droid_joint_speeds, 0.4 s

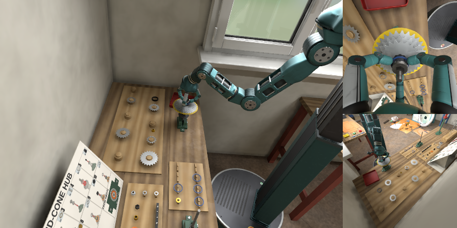R joints -12 23 95 -19 -84 -150, 550 70 165, 0 4 -100, -93 36 1, 36, tips 0 -26 136, 23 13 136, -23 13 136. Torso joints 728. Base. Camera 260 995 914, 28 -70 -66, -89 -45 11

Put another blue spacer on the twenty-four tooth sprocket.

[0.00, -0.02, -0.06, 0.00, 0.08, 0.03, 0.86, 0.000, 0.000, 0.000, 0.000, 0.000, 0.000, 0.000, 0.000, 0.000, 0.000, 0.000, 0.000, 0.000]
